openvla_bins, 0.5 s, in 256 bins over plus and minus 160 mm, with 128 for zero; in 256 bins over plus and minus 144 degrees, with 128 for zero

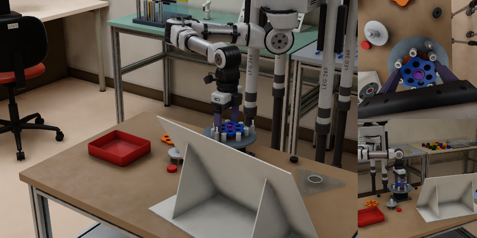R 150 20 1690, 2 92 40, 60 -33 73, 85. Base. Camera 1591, -1 -92 -40

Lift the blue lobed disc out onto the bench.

129 109 116 128 128 128 173 128 128 128
